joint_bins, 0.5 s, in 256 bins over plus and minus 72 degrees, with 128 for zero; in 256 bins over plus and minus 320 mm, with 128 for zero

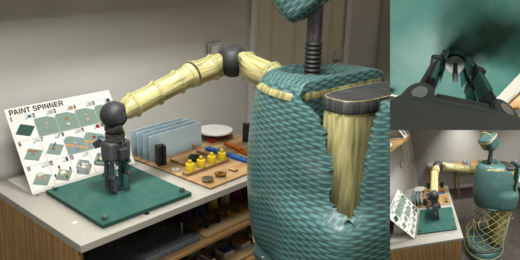R joints 102 0 75 95 101 74 -96, 605 278 44, 0 0 -100, 14 -99 0, 37. Torso joints 612. Base. Camera -879 1062 731, 77 -57 -29, -60 -80 -1

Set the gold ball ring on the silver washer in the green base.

128 128 128 128 128 128 128 137 128 128 128 128
